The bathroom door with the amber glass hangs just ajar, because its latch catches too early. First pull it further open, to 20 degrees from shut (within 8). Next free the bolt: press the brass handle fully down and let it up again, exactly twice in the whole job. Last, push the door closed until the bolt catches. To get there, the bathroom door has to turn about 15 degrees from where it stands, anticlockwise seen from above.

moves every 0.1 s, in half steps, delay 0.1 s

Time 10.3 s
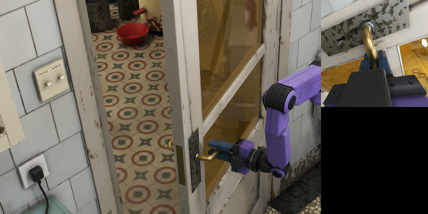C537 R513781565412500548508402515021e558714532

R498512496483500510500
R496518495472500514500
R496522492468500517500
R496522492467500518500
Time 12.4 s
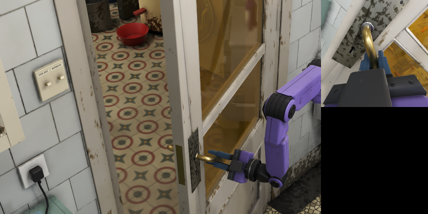C537 R512788563412500548528419551021e559720532

R504484505532500483500
R503484502530500482500
R503484502530500482500
R502484501530500482500
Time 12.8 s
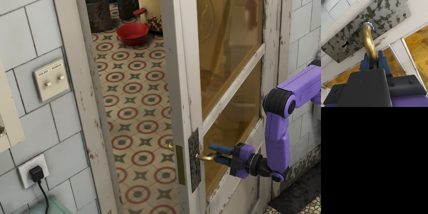C537 R512784565412500548518407532021e559718532

R502486501526500484500
R497490500521500488500
R483494507510502493500
R464500516504506498500
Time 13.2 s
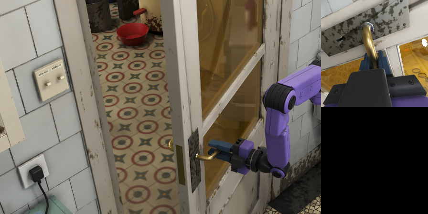C537 R512781565413500549508402515021e558714532

R438500532503512500500
R418500545503516500500
R411500552501516498500
R414500554501516498500
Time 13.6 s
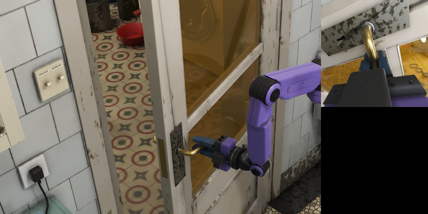C537 R498781574418500557510401514021e550714542

R420500556501516498500
R421500559501516498500
R424500561501516498500
R427500561501514498500
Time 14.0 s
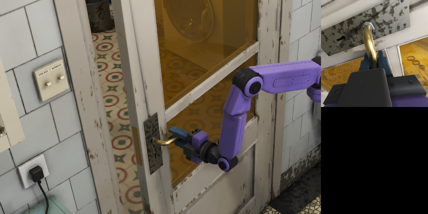C537 R478781588427500569511401512021e538717559

R439500554501512498500
R453498545501510498500
R470498528503506500500
R484498515
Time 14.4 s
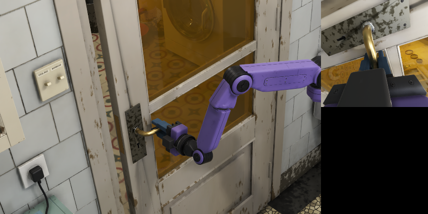C537 R467781599434500575512401511021e534721567

R491498509501502498500
R491500509
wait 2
R498500499501500498500
R505498494501498498500
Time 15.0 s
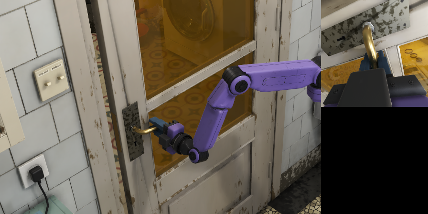C537 R466781600434500576513401511021e534722568

R510500490501496498500
R512498487
hold
hold
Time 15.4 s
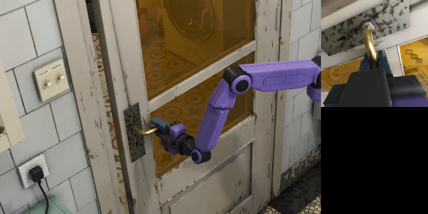C537 R467781599433500575512401512021e534721567

R497498500
R491498509503502500522
R490498510
hold
hold
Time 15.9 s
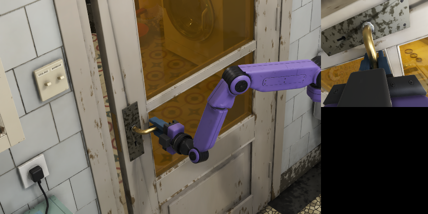C537 R466781600434500575513401511036e534721568

R502502497501500498540
R515502483500500500540
R531500463500500500521
R551500443
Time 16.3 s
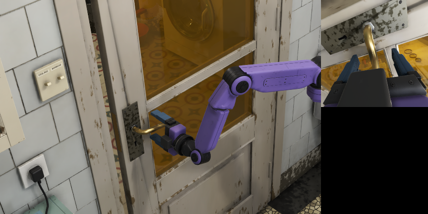C537 R470781596434500575512401511083e535720564

R563502430
R566500426
R563500430
R547500448
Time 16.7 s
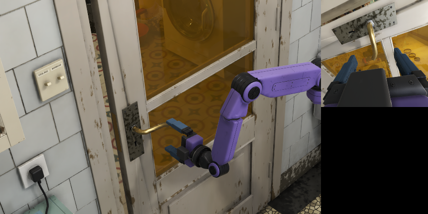C537 R484781580434500575512401511094e541718550

R529500467
R513500485
hold
hold
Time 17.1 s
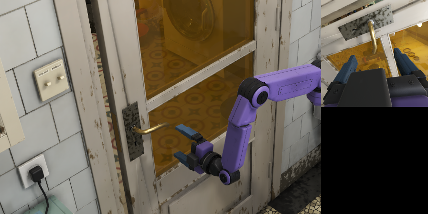C537 R488781575434500575512401511094e543717545

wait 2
R500502500
hold
R500502500
hold
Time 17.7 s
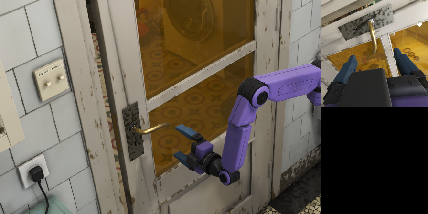C537 R488781575434500575512401511094e543717545

hold
hold
hold
hold
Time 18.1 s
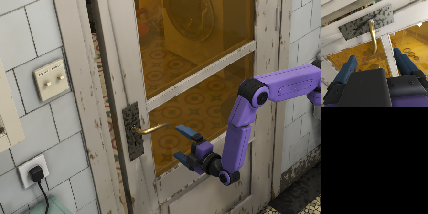C537 R488781575434500575512401511094e543718545

hold
hold
hold
hold
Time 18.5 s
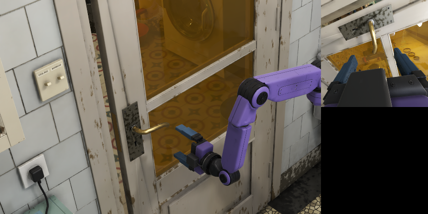C537 R488781575434500575512401511094e543718545

done
